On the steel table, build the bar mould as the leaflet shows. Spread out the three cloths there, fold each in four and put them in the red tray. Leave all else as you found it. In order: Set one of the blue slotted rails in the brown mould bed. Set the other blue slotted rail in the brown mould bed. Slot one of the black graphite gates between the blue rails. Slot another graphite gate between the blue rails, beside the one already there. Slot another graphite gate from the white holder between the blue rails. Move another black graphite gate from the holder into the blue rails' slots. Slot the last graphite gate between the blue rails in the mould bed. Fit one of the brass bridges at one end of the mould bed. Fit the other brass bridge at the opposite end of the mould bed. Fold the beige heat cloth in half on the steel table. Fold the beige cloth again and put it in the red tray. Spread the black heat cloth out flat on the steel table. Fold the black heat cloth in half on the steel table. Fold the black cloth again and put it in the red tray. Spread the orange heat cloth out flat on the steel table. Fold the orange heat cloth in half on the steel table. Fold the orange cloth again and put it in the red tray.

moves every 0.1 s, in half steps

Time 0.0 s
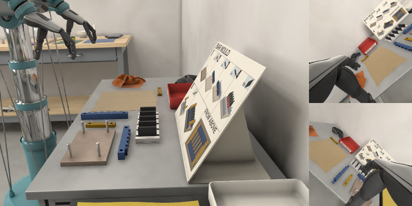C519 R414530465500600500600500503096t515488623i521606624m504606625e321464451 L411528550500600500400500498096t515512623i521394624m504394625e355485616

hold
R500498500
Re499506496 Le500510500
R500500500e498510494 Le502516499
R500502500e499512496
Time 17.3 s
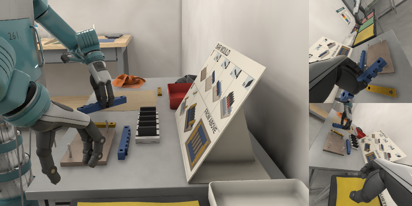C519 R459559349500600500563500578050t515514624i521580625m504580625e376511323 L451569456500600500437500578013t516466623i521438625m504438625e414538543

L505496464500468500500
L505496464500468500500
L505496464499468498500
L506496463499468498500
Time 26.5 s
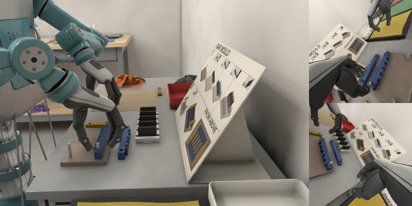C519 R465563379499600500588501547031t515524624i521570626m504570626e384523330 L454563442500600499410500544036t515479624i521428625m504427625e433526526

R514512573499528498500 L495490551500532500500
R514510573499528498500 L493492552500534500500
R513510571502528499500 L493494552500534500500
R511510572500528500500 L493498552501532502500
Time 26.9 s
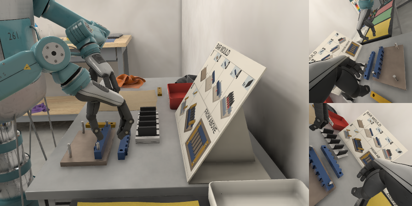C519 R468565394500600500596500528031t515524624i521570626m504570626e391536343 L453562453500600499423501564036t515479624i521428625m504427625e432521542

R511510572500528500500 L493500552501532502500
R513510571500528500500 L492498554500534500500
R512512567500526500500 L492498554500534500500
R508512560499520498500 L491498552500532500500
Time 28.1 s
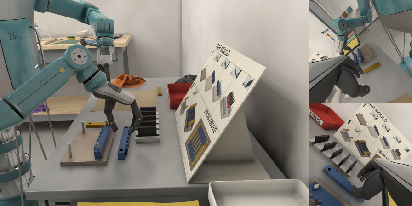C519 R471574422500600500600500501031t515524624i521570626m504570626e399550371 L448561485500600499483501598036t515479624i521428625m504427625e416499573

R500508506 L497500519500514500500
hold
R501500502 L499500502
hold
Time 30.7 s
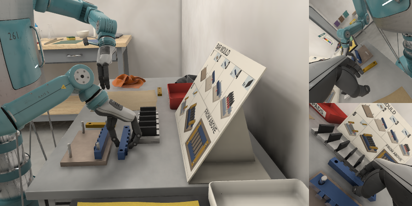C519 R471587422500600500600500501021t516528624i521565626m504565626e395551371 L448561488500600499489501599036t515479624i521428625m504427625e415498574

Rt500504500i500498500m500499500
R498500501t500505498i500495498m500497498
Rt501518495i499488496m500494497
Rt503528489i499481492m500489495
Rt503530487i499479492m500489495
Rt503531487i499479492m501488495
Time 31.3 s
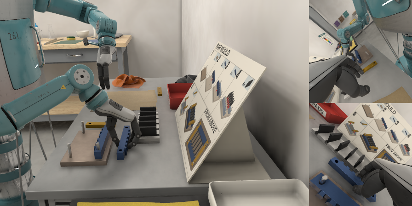C519 R471587422500600500600500501017t516531624i521562625m504563625e395551371 L448561488500600499489501599036t515479624i521428625m504427625e415498574

hold
hold
hold
hold
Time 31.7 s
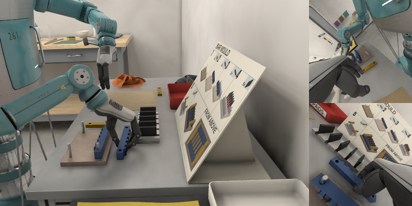C519 R471587422500600500600500501016t515531624i520562625m505562625e394551371 L448561488500600499489501599036t515479624i521428625m504427625e415498574

hold
hold
hold
hold
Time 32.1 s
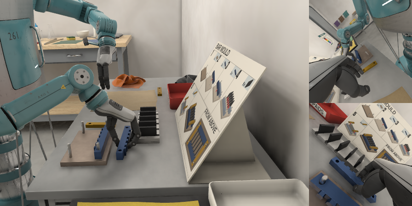C519 R471587422500600500600500501016t515531624i520562625m505562625e395551371 L448561488500600499489501599036t515479624i521428625m504427625e415498574

R500494500
R500488500
R500478500
R500468500
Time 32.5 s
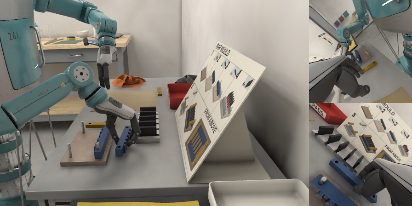C519 R471584422500600500600500501016t515531624i519563625m505561625e395551371 L448561488500600499489501599036t515479624i521428625m504427625e415498574

R500462500i501478491m499490496
R501454502500500500500
R501452502
R498454501
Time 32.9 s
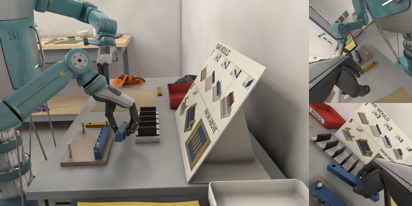C519 R471577422500600500600500501016t514530624i524562625m504562625e398551372 L448561488500600499489501599036t515479624i521428625m504427625e415498574

R494460500t505532486i496480491m500491496
R489462499
R476470496
R461478494500498500500t507531486
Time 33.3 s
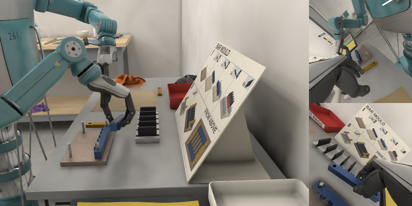C519 R467569422500600500600500501016t513531624i522562625m504561625e398550372 L448561488500600499489501599036t515479624i521428625m504427625e415498574

R448486491
R440490492500498500500
R436494493501496502500
R436496493e459496472
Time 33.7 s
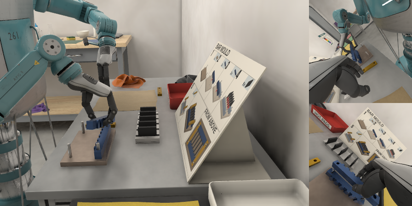C519 R455568420500600500600500503015t519531624i522565626m504559624e391551368 L448561488500600499489501599036t515479624i521428625m504427625e415498574

R438498492t503530487i498476490m501494498
R442498493501498502500
R449502495t495529488i499475491m500498500
R458504499501496502500t491529487
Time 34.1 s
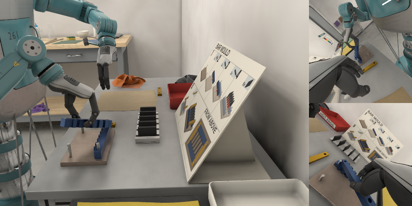C519 R444568418500600500600500503013t528533623i521567626m504556623e382550363 L448561488500600499489501599036t515479624i521428625m504427625e415498574

R470506504
R481504505t487527488i499473490
R489502505t485527488
hold
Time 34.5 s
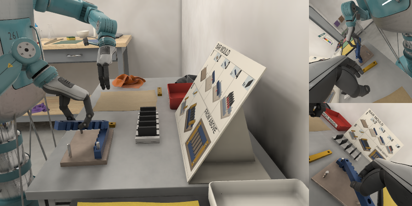C519 R441569418500600499600500503012t526534623i518567626m504556624e378550362 L448561488500600499489501599036t515479624i521428625m504427625e415498574

Rt485526488m501500500
Ri502470487m501498499
Rt498526489i500473489m501492497
hold
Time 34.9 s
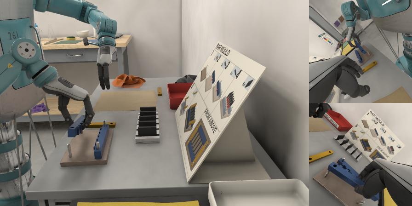C519 R441569419499600500600501504015t510533623i517564626m504561625e378550362 L448561488500600499489501599036t515479624i521428625m504427625e415498574

Rt503527489
hold
hold
hold
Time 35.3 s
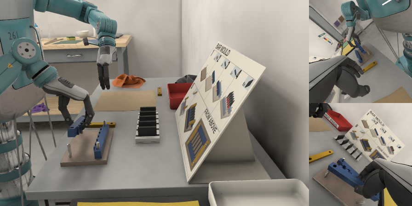C519 R441569418499600500600501504015t511532623i518563625m504561625e378550362 L448561488500600499489501599036t515479624i521428625m504427625e415498574

Rt504528489
hold
L500498500
R498486501e479500522 L500488500e491512498
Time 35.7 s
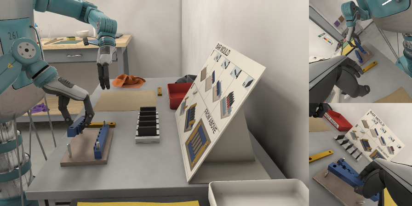C519 R441569418499600500600501505015t511532624i518563625m504560625e378550362 L448560488500600499489501599036t515479624i521428625m504427625e415498574

R498470501t505529488i502476490e457492547 L500472500e480518495
R499458502e449482557 L498464501e475514490
R500462500e453478556 L498466501e476512488
R500478500e457486553 L500480500e480520489
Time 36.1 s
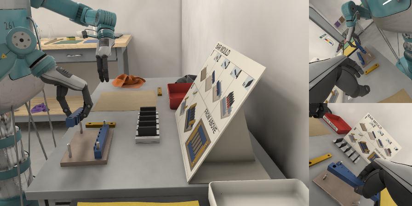C519 R440562418499600500600501505015t511532624i518563625m504560625e369547372 L448553488500600499489501599036t515479624i521428625m504427625e410501573

Re469498539 Le487524491
hold
Rt506529488
hold
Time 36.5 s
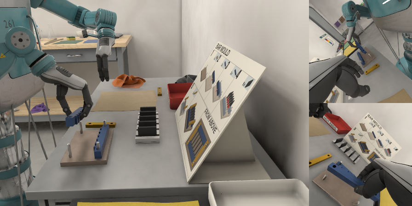C519 R440562419499600500600501505015t511531624i518563625m504560625e365546377 L448553488500600499489501599036t515479624i521428625m504427625e408504572

L500500500
R500496500
R500498500502500499500
R498500499504500499500t507529488m500494497
R496502499508500498500
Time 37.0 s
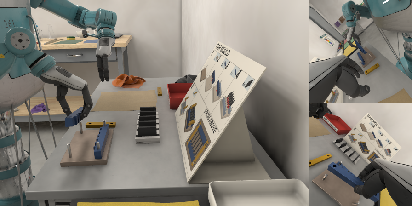C519 R440562418500600501600500505015t512531624i518563625m504560625e365546377 L448553488500600499489501599036t515479624i521428625m504427625e408504572

R494504500510500497500
R493508498512500499500
R493510496512500499500
R491510498514500498500
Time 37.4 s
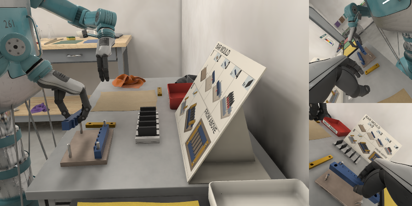C519 R439564418501600507600499505015t513531624i518563625m503560625e360544373 L448553488500600499489501599036t515479624i521428625m504427625e408504572

R491510498514500498500
R491510498512500497500
R493510496512502497500
R495512497
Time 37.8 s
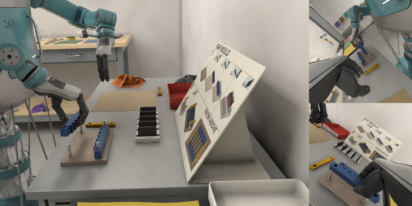C519 R437567418503598518600497504015t513531624i518563625m503560625e354542370 L448553488500600499489501599036t515479624i521428625m504427625e408504572

R498514499506500498500
R498512501
R498508501
hold
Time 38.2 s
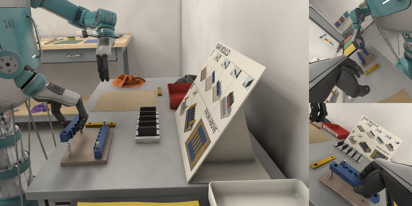C519 R437570418503598520600496504015t513531624i518563625m503560625e351541368 L448553488500600499489501599036t515479624i521428625m504427625e408504572

hold
Rt505530487m500496498
hold
hold
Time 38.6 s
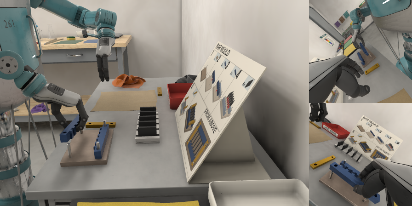C519 R437570418503598520600496504015t513531624i517563625m503560625e351541369 L448553488500600499489501599036t515479624i521428625m504427625e408504572

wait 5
Ri502475489
hold
hold
hold
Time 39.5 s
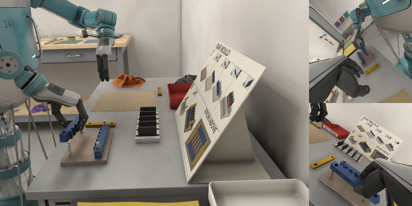C519 R437570418503598520600496504015t513531624i516563625m503560625e351541369 L448553488500600499489501599036t515479624i521428625m504427625e408504572

hold
hold
R500498500501498502500
R500498500502496501500i504474488m501497499
R499498498502494501500
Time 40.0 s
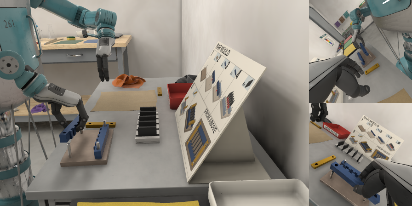C519 R437571418502598520600496505015t513531624i516563625m503560625e352541368 L448553488500600499489501599036t515479624i521428625m504427625e408504572

R499498498502492501500
R501498498502492501500
R500500500502494501500
R500500500502494501500
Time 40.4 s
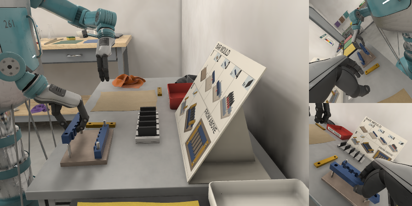C519 R437571418500598522599497511015t513531624i517563625m503560625e354540365 L448553488500600499489501599036t515479624i521428625m504427625e408504572

R500498500502496501500
hold
R500496500500498500500
hold
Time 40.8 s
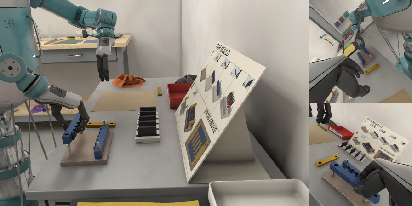C519 R437571418499597522599498513015t513531624i517563625m503560625e354540363 L448553488500600499489501599036t515479624i521428625m504427625e408504572

hold
R500498500
R500500500
R498502501
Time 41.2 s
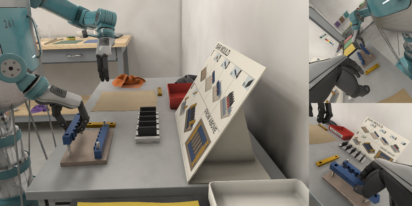C519 R437572418499597522599498513015t513531624i517563625m503560625e355540363 L448553488500600499489501599036t515479624i521428625m504427625e408504572

R498502501
R500504500
R500506500
R500506500
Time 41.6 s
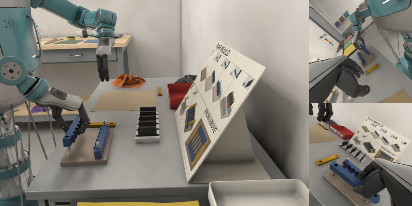C519 R437573418499597522599498513015t513531624i517563625m503560625e354540363 L448553488500600499489501599036t515479624i521428625m504427625e408504572

R499504498
R499504498
R500504500
R500504500
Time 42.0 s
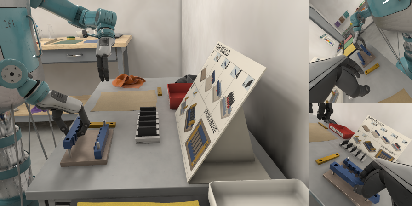C519 R437575418499597522599498513015t513531624i517563625m503560625e354539363 L448553488500600499489501599036t515479624i521428625m504427625e408504572

R500502500
hold
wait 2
R498498501
R498502501
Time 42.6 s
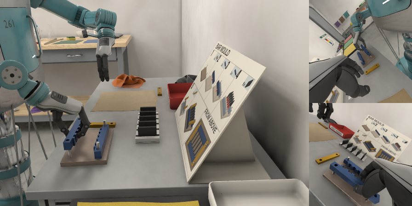C519 R437575418499597522599498513015t513531624i517563625m503560625e353539363 L448553488500600499489501599036t515479624i521428625m504427625e408504572

R500504500
R500506500
R500506500i503475489
R500508500
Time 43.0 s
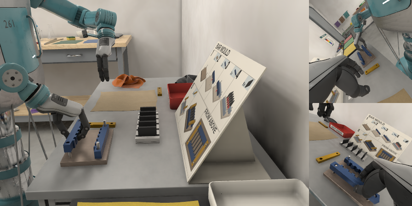C519 R437577418499597522599498513015t513531624i517563625m503560625e353539364 L448553488500600499489501599036t515479624i521428625m504427625e408504572

R500508500
R500508500
R500508500
R500508500
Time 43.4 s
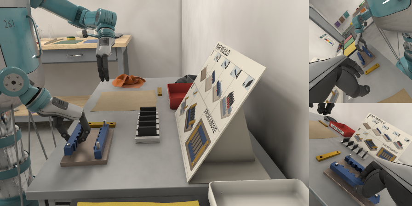C519 R437580418499597522599498513015t513531624i516563625m503560625e353539364 L448553488500600499489501599036t515479624i521428625m504427625e408504572

R500508500502500501500
R500508500
R500506500
R500506500
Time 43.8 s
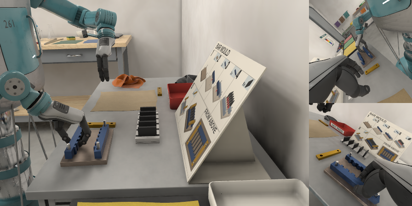C519 R437582418498597523599499513015t513531624i516563625m503560625e353539364 L448553488500600499489501599036t515479624i521428625m504427625e408504572

R500506500
R500506500
hold
R500496500
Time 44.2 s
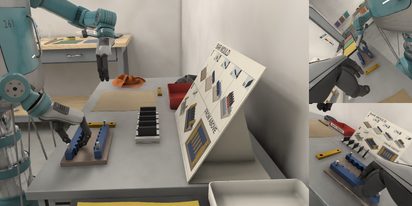C519 R437583418499597523599498513015t513531624i516563625m503560625e352539364 L448553488500600499489501599036t515479624i521428625m504427625e408504572

Rt504530487
hold
hold
hold
hold
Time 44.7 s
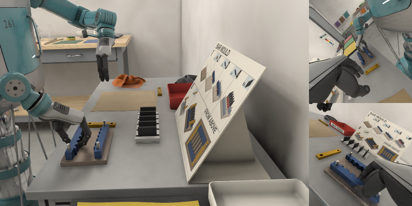C519 R437583418498597523599499513015t513531624i516563625m503560625e353539364 L448553488500600499489501599036t515479624i521428625m504427625e408504572

R498500501t502519493i504483494m500498499
Rt500503499i501497499m500499500
Rt500499500i499501500m500501500
Rt500499500i499501500m500502500
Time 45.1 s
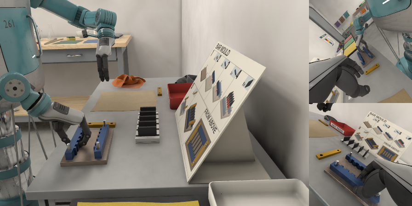C519 R437583418499597523599498513018t513529624i517565625m503560625e352539364 L448553488500600499489501599036t515479624i521428625m504427625e408504572

Rt500499500i499501500m500503500
Rt500498500i499502500m500504500
R500500500t501493500i500507500m500511501
Rt502493500i501508499m501512500
Rt502495500i503504500m501508500
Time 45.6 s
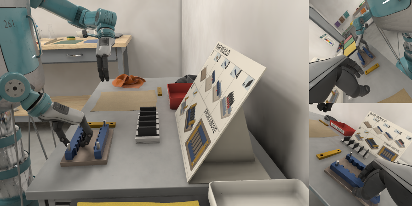C519 R437583419498597523599498513028t513525624i516570625m503568625e352539364 L448553488500600499489501599036t515479624i521428625m504427625e408504572

Ri504500500m501502500
hold
hold
Rm500499500
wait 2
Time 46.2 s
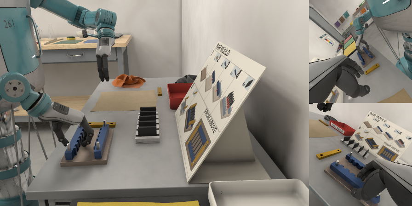C519 R437583418498597523599498513034t515522624i521571625m504571625e352539364 L448553488500600499489501599036t515479624i521428625m504427625e408504572

hold
R500494500
R500488500
R500478500
R500468500
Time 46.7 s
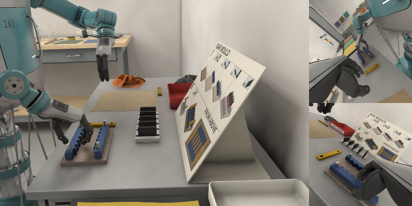C519 R437580418498597523599498513034t515522624i521571625m504571625e353539364 L448553488500600499489501599036t515479624i521428625m504427625e408504572

R500460500498500501500
R502456499
R505456503498498499500
R508460506498494499500
